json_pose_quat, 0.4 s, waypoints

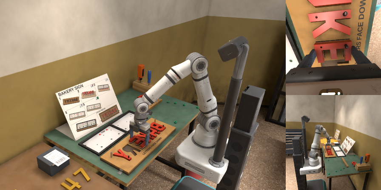R 327 355 868, 0 0 -100, -100 -2 0, 95. Base. Camera -340 1349 1762, 49 -74 -45, -82 -58 6
{"arm": {"position": [0.327, 0.355, 0.868], "rotation": [0.000, 0.714, -0.701, -0.003], "gripper": 0.095}, "base": [0.000, 0.000, 0.000]}

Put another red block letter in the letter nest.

{"arm": {"position": [0.328, 0.355, 0.859], "rotation": [0.002, 0.714, -0.700, -0.004], "gripper": 0.085}}
